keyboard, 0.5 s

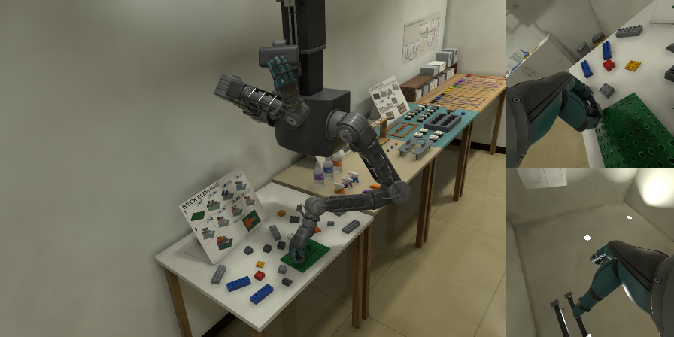R 36 259 1270, -37 -91 20, 10 -25 -96, 96, tips 15 -12 123, 21 106 124, 4 106 125, -13 107 122. L 80 1042 1250, 1 100 -1, 70 0 72, 27, tips 15 -24 124, 24 -66 125, 7 -66 125, -10 -41 58. Base. Camera 1862, -5 44 90, 99 11 0

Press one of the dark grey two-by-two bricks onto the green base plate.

L> d8 f18 w11 x15 ring 0 -1 -2
